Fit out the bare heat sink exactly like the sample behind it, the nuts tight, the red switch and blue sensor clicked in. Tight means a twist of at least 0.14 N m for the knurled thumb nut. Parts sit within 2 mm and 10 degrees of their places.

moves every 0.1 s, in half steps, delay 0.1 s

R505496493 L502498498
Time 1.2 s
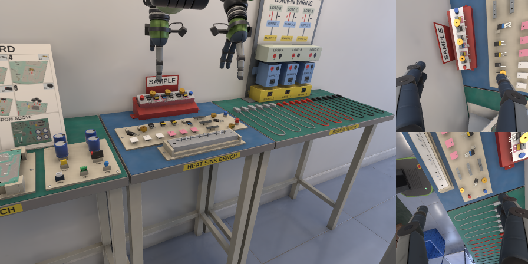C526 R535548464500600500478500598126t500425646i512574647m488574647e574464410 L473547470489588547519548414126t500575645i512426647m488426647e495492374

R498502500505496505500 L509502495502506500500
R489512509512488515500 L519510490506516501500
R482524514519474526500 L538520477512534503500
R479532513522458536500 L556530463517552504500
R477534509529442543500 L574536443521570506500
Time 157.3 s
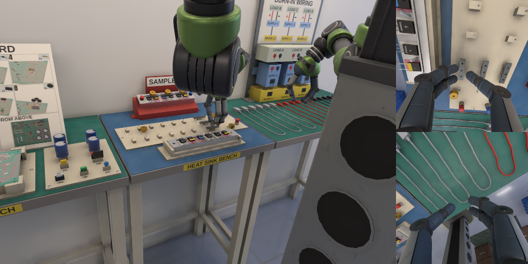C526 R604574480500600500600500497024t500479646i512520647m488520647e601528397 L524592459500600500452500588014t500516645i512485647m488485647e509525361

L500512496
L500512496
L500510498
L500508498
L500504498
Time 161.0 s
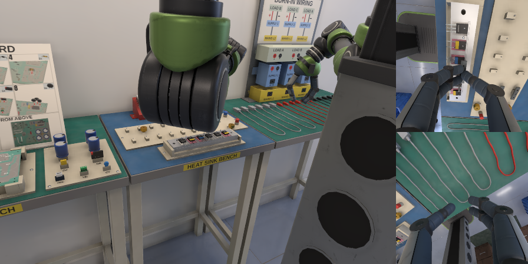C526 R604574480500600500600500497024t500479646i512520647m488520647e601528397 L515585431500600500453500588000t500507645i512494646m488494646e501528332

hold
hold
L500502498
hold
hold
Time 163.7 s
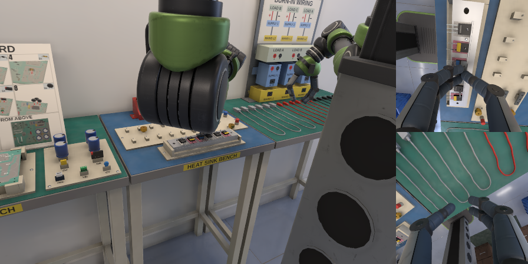C526 R604574480500600500600500497024t500479646i512520647m488520647e601528397 L515588430500600500452500588000t500507645i512494646m488494646e501528332

Lt500509501i500491501m500491501
Lt500509501
L500498498t500505500m500496500
Lt500502500
hold
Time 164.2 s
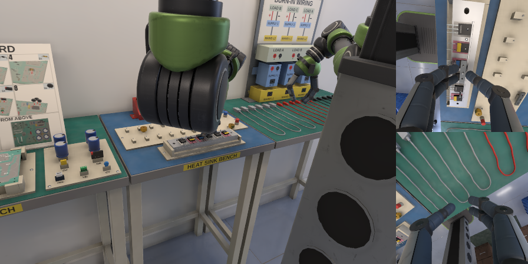C526 R604574480500600500600500497024t500479646i512520647m488520647e601528397 L515588430500600499452500588014t500517645i512486647m488486647e501528332

L500498498
hold
L500496498
L500494498
L500492498
L500490498
L500488502
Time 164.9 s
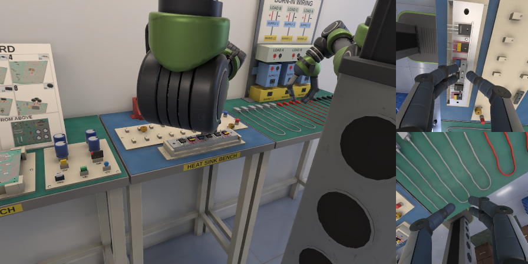C526 R604574480500600500600500497024t500479646i512520647m488520647e601528397 L515587430500600500452500588014t500517646i512485647m488485646e501528332

L501490512
L501492526
L503496540
L505498562
L506502586
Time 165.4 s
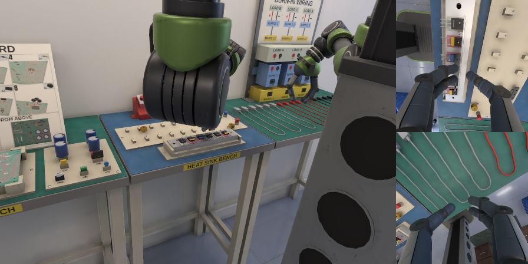C526 R604573480500600500600500497024t500479646i512520647m488520647e601528397 L516586437500600499452500588014t500517646i512485647m488485646e502529338

L508506604502500500500
L507512610
L508514604
L507514594
L505512576
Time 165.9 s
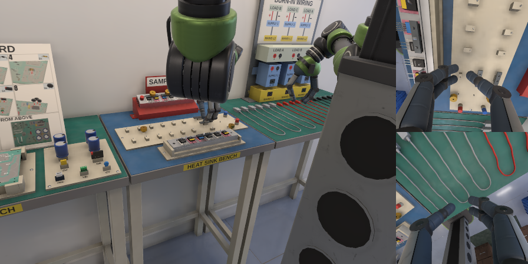C526 R604574481500600500600500497024t500479646i512520647m488520647e601528397 L518589460500600499452500588014t500517646i512485647m488485646e507526360

L503510558
L502508538
L501508522
L501508510
L500506502
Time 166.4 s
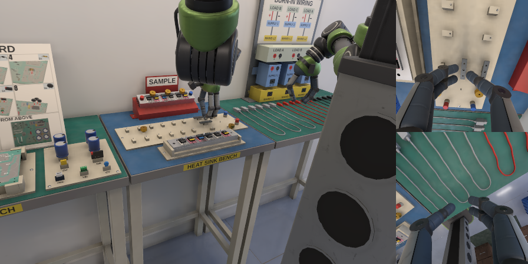C526 R604574480500600500600500497024t500479646i512520647m488520647e601528397 L518591469500600500452500588014t500517646i512485647m488485646e509523369

L500504500
hold
L498500498
hold
hold
L500500496
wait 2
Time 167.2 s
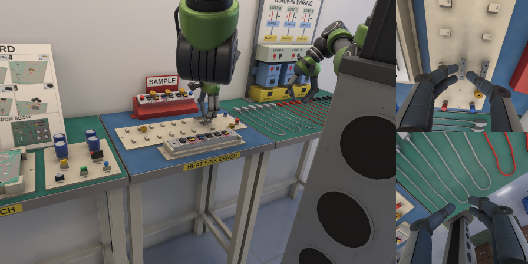C526 R604574480500600500600500497024t500479646i512520647m488520647e601528397 L518592469500600500452500588014t500517646i512485647m488485646e509523370

L500498498
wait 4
L500496498
hold
hold
hold
L498504498
L498508498
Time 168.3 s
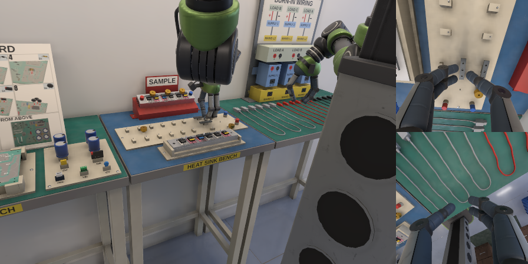C526 R604574480500600500600500497024t500479646i512520647m488520647e601528397 L518592469500600500452500588014t500517646i512485647m488485646e509523370

L498512498
L500512498
L500510498
L500508498
hold
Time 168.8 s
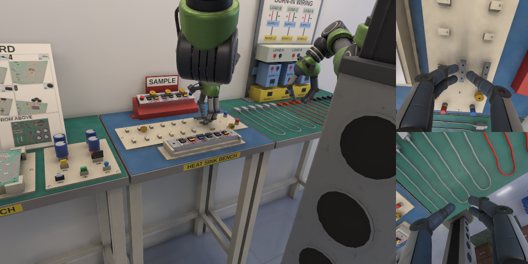C526 R604574480500600500600500497024t500479646i512520647m488520647e601528397 L518594469500600500452500588014t500517646i512485647m488485646e509522370

hold
hold
Lt500496500i500505500m500504500
Lt500495500
Lt500495500i500506500m500505500
Lt500495500i500506500m500505500
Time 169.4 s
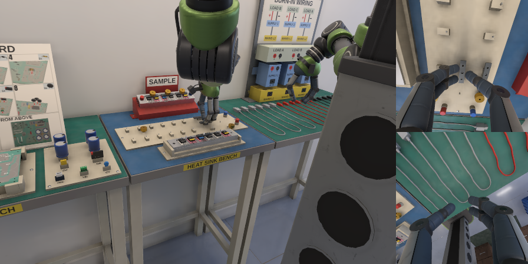C526 R604574480500600500600500497024t500479646i512520647m488520647e601528397 L518595469500600500452500588008t500513646i512489647m488488646e509522370

Lt500495500i500506500m500505500
Lt500495500m500505500
Lt500497500i500501500m500502500
Lt500496498i500504498m500503499
Lt500496498i500504498
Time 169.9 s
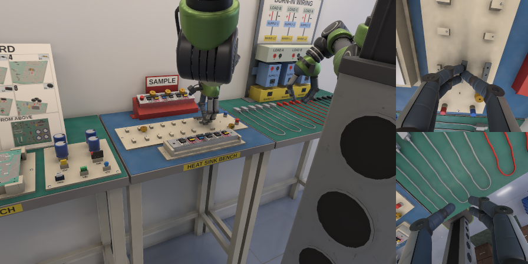C526 R604574480500600500600500497024t500479646i512520647m488520647e601528397 L518595469500600500452500588000t500507646i512494647m488493647e509522370

Lt500496498i500505498m500504498
hold
hold
L500498498
L500496498
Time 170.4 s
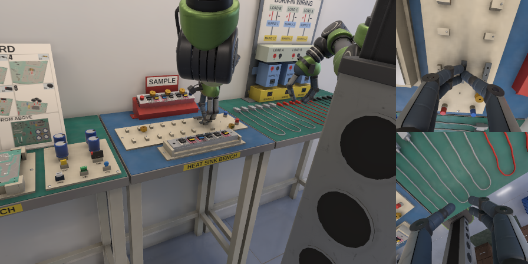C526 R604574480500600500600500497024t500479646i512520647m488520647e601528397 L518595469500600500452500588000t500507645i512495647m488494646e509522370

L500492498
L498490498
L498486496
L497484492
L494482481
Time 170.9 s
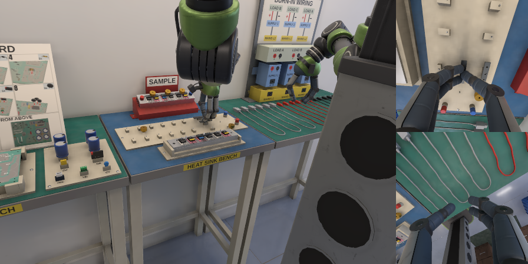C526 R604574481500600500600500497024t500479646i512520647m488520647e601528397 L518593469500600500452500588000t500507645i512495647m488494646e509523370

L488482465500498500500
L479482442
L473480421500496500500
L464476398500496500500
L460474384500494500500
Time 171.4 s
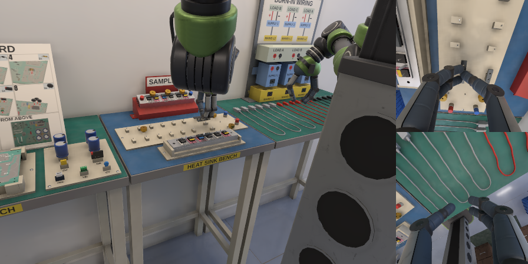C526 R604574481500600500600500497024t500479646i512520647m488520647e601528397 L514589459500600500451500587000t500507645i512495647m488494646e506527356

L457476378500494500500
L458480380498494500500
L461486390498496500500
L466490401498496500500
L473496421
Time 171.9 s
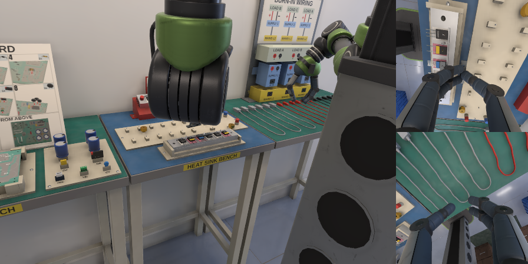C526 R604573480500600500600500497024t500479646i512520647m488520647e601528397 L505585434500600500447500585000t500507645i512495647m488494646e501528331

L479498438500496500500
L485500457
L493502473
L496504486
L499504494
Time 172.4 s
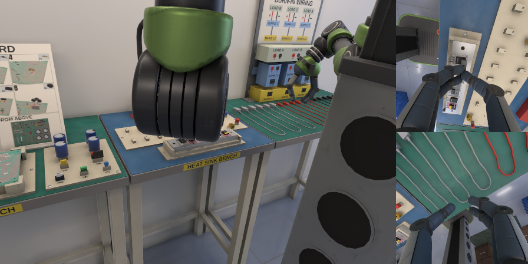C526 R604573480500600500600500497024t500479646i512520647m488520647e601528397 L501585423500600500446500584000t500507645i512495647m488494646e500527322

L500504498
hold
hold
hold
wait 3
L500500498500506500500
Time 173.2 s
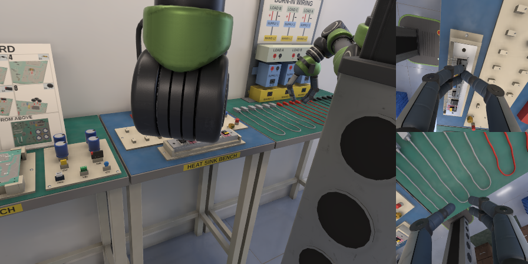C526 R604573480500600500600500497024t500479646i512520647m488520647e601528397 L501585423500600500446500584000t500507645i512495647m488494646e500527322

L502502498500510500500
L502504498500512500500
L500504498500510500500
L500506498
hold
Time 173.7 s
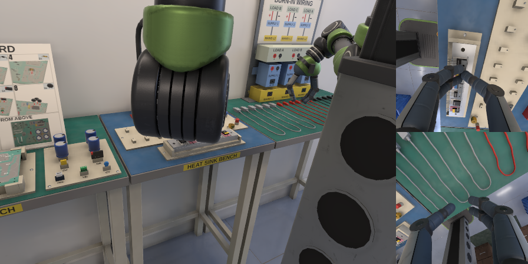C526 R604573480500600500600500497024t500479646i512520647m488520647e601528397 L501586423500600500452500588000t500507645i512495647m488494646e501527322

L500504498
hold
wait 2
L500502498
L500504498
L500504498
